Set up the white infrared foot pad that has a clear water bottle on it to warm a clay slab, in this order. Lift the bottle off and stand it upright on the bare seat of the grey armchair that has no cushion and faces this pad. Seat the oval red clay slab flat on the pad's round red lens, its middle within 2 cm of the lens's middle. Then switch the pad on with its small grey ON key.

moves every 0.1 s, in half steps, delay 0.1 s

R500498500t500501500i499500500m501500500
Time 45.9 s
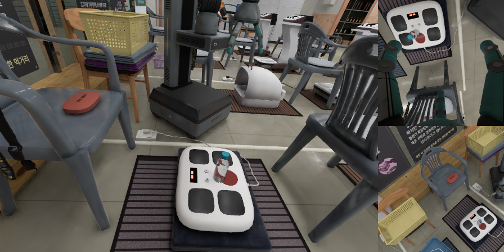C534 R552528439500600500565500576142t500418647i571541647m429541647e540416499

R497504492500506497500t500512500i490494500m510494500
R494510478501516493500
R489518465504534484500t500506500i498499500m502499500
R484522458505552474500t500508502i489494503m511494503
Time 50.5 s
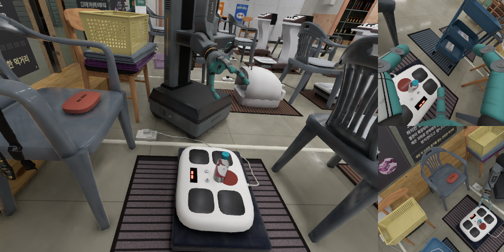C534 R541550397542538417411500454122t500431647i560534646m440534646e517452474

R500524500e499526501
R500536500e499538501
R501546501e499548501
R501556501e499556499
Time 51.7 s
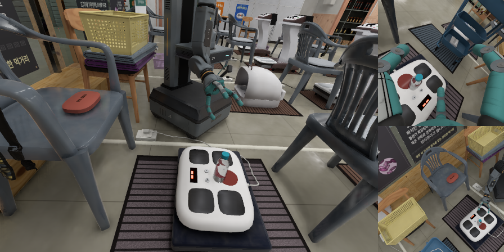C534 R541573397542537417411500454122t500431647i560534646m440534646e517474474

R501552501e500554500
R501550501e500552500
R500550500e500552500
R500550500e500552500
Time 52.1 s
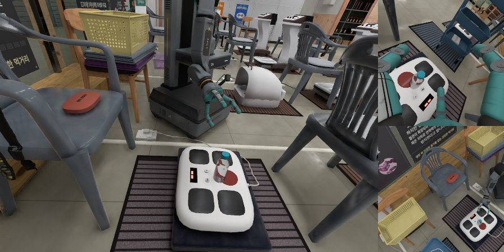C534 R541582397542537417411500454122t500431647i560534646m440534646e517483474

R500550500e499552501
R500552500e499554501
R500554500e500558500
R500556500e500558500
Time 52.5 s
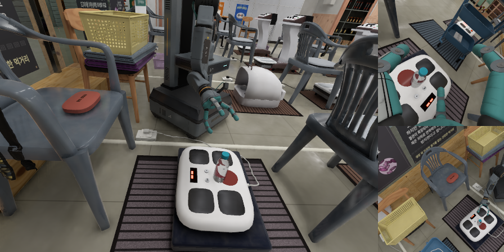C534 R541591397542537417411500454122t500431647i560534646m440534646e517491474

R501556501e500558500
R501558501e500560500
R501558501e500560500
R500556500e499558501
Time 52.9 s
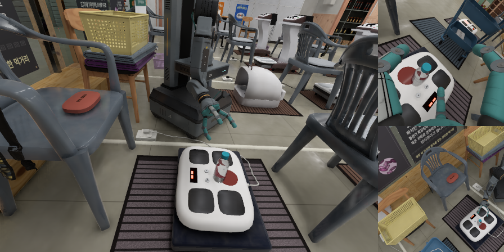C534 R541600397542537417411500454122t500431647i560534646m440534646e517501474

R500558500e497560500
R499558501e499560499
R499554501e499556499
R500548500e499550501
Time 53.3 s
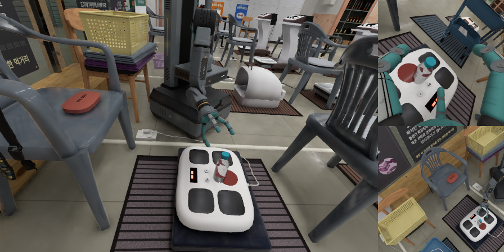C534 R541610397542537417411500454122t500431647i560534646m440534646e517510474

R500540500e499544504
R500530500e500534506
R501518501
hold
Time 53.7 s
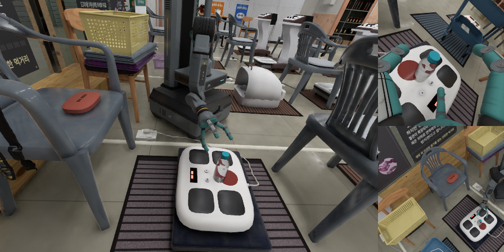C534 R541616397542537417411500454122t500431647i560534646m440534646e517518474

hold
hold
R503514494t500509500i493496500m507496500
R505530488t500514500i489494500m511494500
R511554480t500510500i494497500m506497500
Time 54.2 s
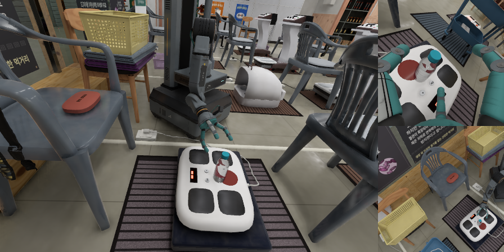C534 R541617397542537417411500454119t500433647i559533646m441533646e517519474

R517574472t500506500i489494501m511494501
R520592467t500495500i496498500m504498500
R521600462t500498500i495497500m505497500
R520594464t500514499i478487496m522487496
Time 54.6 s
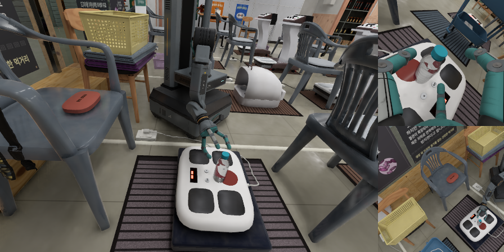C534 R543627393542538418411500454095t500443647i547527647m453527647e519530471

R519582468t500504500i501501500m499501500
R515564475
R511548480i512507501m488507501
R507530487
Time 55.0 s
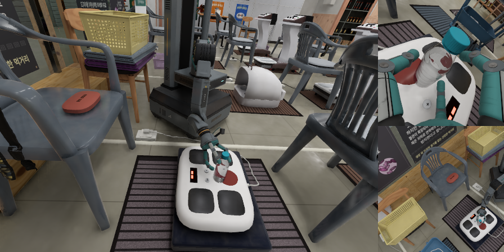C534 R546641387542537418411500454086t500446647i543525647m457525647e521545468

hold
hold
hold
hold
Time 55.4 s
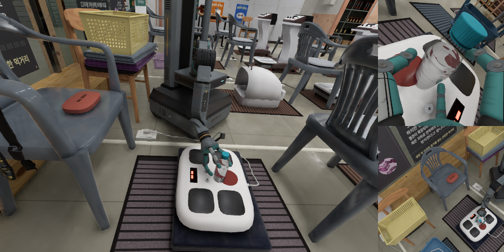C534 R547645386542537417411500454095t500444647i548528647m452528647e522549467

Rt500505500i496497500m504497500
hold
Rt500505500i496498500m504498500
Rt500504500i496498500m504498500
Rt500504500i496498500m504498500
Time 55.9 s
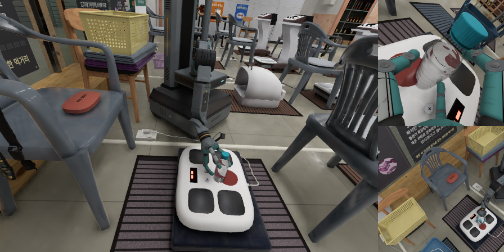C534 R547645386542538417411500454085t500449647i544525647m456525647e522549467

Rt500504500i496498500m504498500
Rt500505500i496498500m504498500
Rt500505500i496498500m504497500
Rt500505500i496497500m504497500
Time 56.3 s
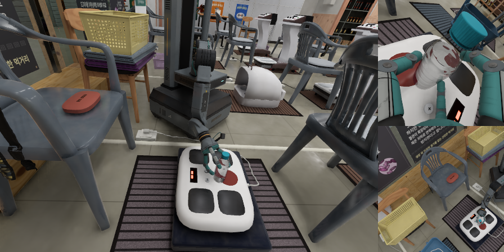C534 R547645386542538417411500454076t500454647i539523647m460523647e522549467

Rt500500499i496497500m499500500
Ri496497500m499500500
Ri495498500
Ri499500500
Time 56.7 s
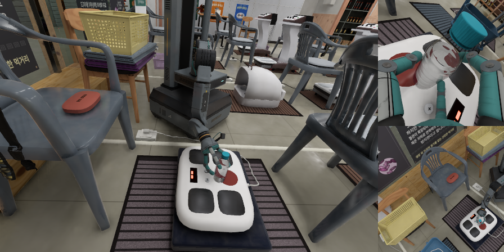C534 R547645386542538417411500454073t500454646i535520647m460523647e522549467

Rt500508499i492496498m509495498
Rt500515498i484491495m518490496
Rt500520496i478487492m523486494
Ri480486493m517487495
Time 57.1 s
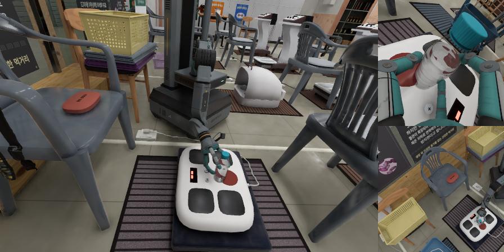C534 R547645386542537417411499454064t500456646i531520646m467522645e522549467

Rt500520495i482486493m511488496
Ri484485493m508488496
Rt500519496m508488497
hold
Ri485484493m508487497
hold
R501490501i486483494m507487497
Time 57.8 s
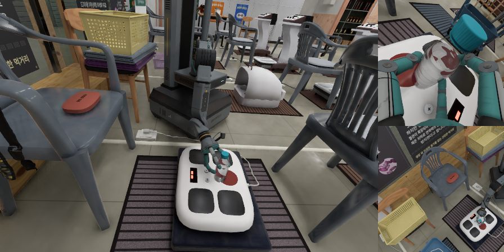C534 R547645386542537417411499454061t500456646i530519646m470520645e522549467

R501472501
R499444501
R493408499i489483494
R482382502501504499500
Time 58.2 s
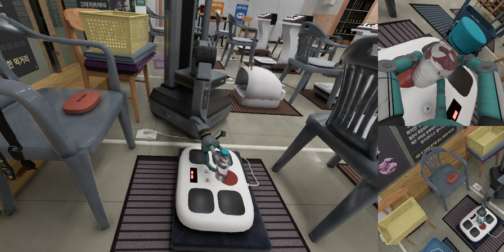C534 R547641386542538418411499454061t500454647i528518645m469518646e522546468

R466366504501506499500i491482494m508489496
R447362508500510500500
R425368510499514499500i491481494m507489497
R407382512499518499500
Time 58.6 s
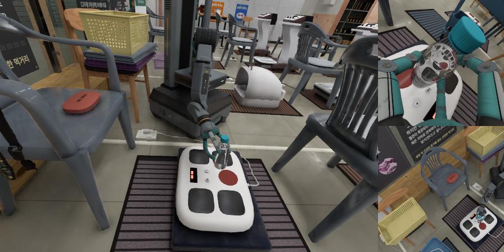C534 R541620386539538416409500458061t500454647i528518645m469518646e520528471

R393396515500520500500i492481494m506490497
R383406517500522500500
R376412519500524500500
R373416519500526500500t500521495m505489497
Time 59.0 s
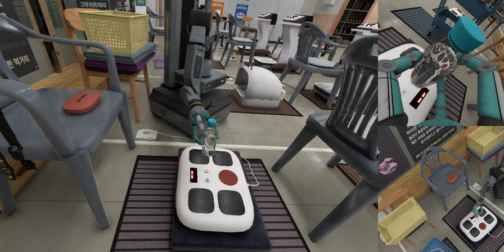C534 R524604389530538412405500468061t500454647i529517645m469518646e513512478

R372418517500526500500
R372418517500526500500
R372418517500524500500
R372418517500524500500i492483495m504489498
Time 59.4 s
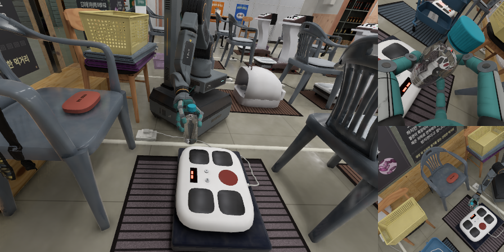C534 R503592391517538409402500481061t500453647i529517645m469517645e505501486

R372418517500524500500
R370418516500526500500
R372418515500526500500
R370420513500526500500
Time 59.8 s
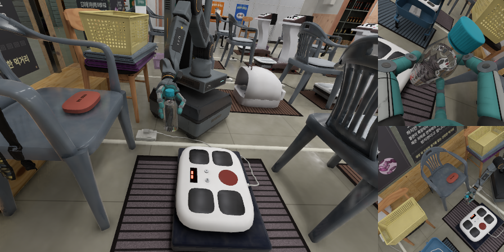C534 R482579394505538408400500494061t500453647i528517645m468517646e498493494

R367424511499526499500m504488497
R364432505500526500500
R361440499499524501500
R360450492499524501500
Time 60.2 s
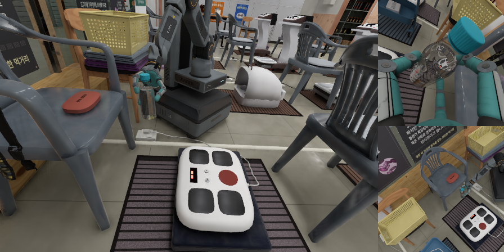C534 R461568395492538408400500508061t500453647i528516645m468516646e493488501

R356458484499524501500
R355468477500522500500
R356476470500520500500
R356488464500518500500
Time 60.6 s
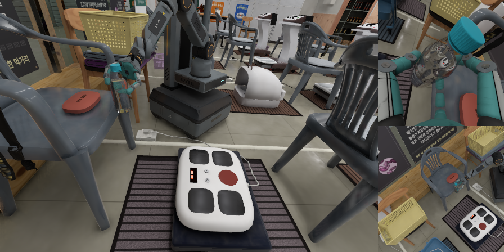C534 R437562392481538409402500520061t500453647i528516645m467516646e486491503

R361496458500518500500
R378502461499514501500
R403504467499512501500
R434502477
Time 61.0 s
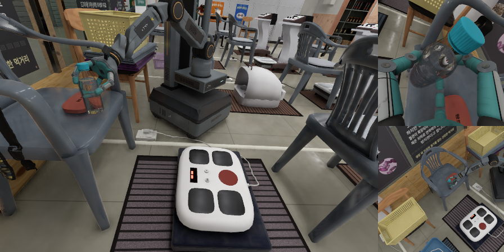C534 R416562386473538411404500529061t500453647i528516645m467516646e477502499

R464500486
hold
hold
hold
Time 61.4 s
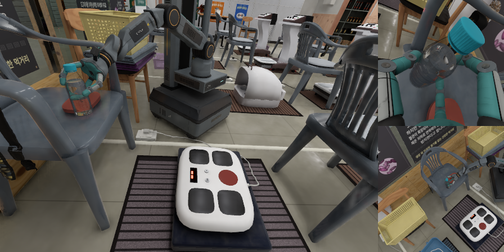C534 R409563384471538412405500531061t500452647i528516645m467516646e473510497

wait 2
R501496501499500499500
R498498496
R491502489500500500500
R482508481504500504500
R474516473509500505500
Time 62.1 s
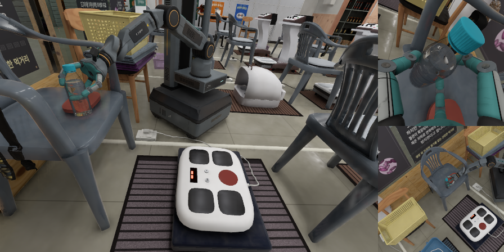C534 R409563383471538412405500531061t500452647i528516645m467516646e472511496

R469522469510500507500
R469526469510500507500
R474530476
R479532481
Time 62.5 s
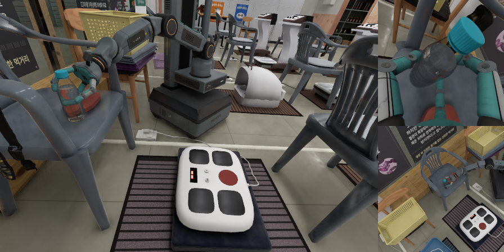C534 R404567379470541414405495530061t500452647i528516645m467516646e470521493

R485532489501502501500
R491532495
R497524497
Ri494484496
